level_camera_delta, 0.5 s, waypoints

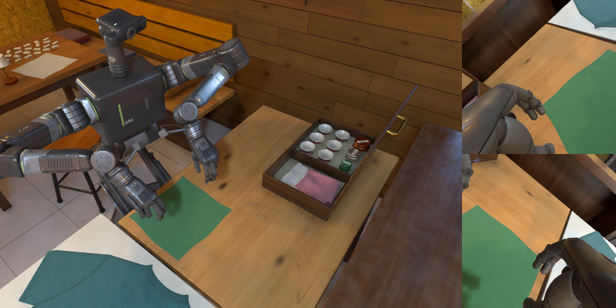R -265 784 617, 3 100 5, 84 0 -55, 44, tips 15 17 124, 24 76 126, 6 76 125, -10 40 66, -22 39 59. L -114 781 770, -4 100 -4, -65 0 76, 43, tips 15 -18 124, 24 -76 126, 6 -76 125, -10 -40 66, -22 -39 60. Base. Camera 899, -2 67 75, 100 2 0

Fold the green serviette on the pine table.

R500502500500500500499t500500500i499501500m500500500r500500500l500500499 L483505496500501500501t500500500i500500500m500500500r500500500l500500500 B500500500
